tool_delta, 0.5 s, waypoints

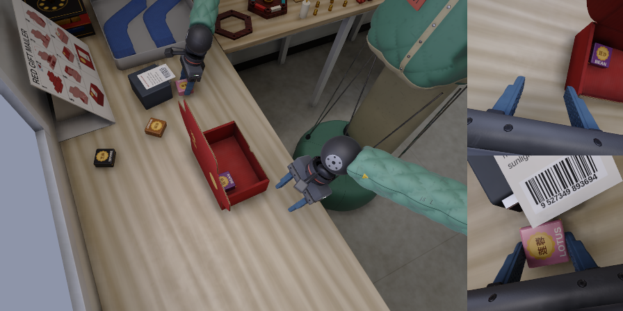R -137 893 800, -29 95 -10, -32 0 95, 57. L 182 777 316, -41 90 -11, -44 -9 90, 60. Base. Camera 1694, 4 87 49, 100 -5 0

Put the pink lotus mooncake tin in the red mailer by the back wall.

R498449450501500499493 L500501500500500500500
